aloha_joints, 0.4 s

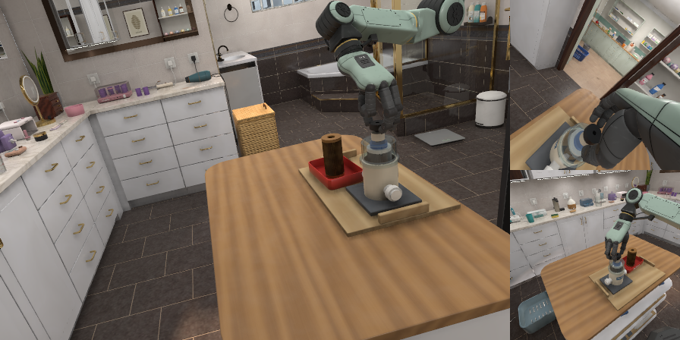R joints -33 18 86 37 -98 -78, 425 376 993, 1 1 -100, -48 88 0, 47, tips 20 23 149, 31 90 150, 8 89 150, -13 48 79. Torso joints 837. Camera 532 1219 1271, 22 -90 -39, -97 -16 -18
[-0.583, 0.315, 1.502, 0.650, -1.708, -1.361, 0.41, 0.020, 0.023, 0.149, 0.031, 0.090, 0.150, 0.008, 0.089, 0.150, -0.013, 0.048, 0.079, 0.837]

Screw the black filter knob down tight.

[-0.616, 0.473, 1.257, 0.638, -1.924, -1.787, 0.22, 0.020, 0.035, 0.149, 0.031, 0.078, 0.150, 0.008, 0.080, 0.150, -0.013, 0.048, 0.079, 0.837]
